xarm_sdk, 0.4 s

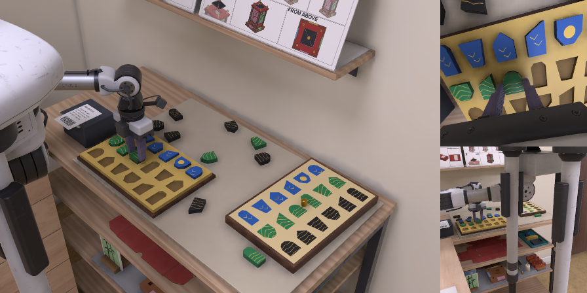R 628 57 854, -1 -1 -100, -21 -98 1, 35. Base. Camera -192 -720 1722, 68 42 -61, 53 -85 1
arm.set_servo_cartesian([628.4, 57.0, 854.1, 179.6, 0.2, -12.2])
arm.set_gripper_position(270)
base.move(0.0, 0.0, 0.0)

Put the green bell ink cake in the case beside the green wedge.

arm.set_servo_cartesian([628.3, 56.9, 844.9, 179.6, 0.2, -12.2])
arm.set_gripper_position(224)
base.move(-0.2, 0.0, 0.0)
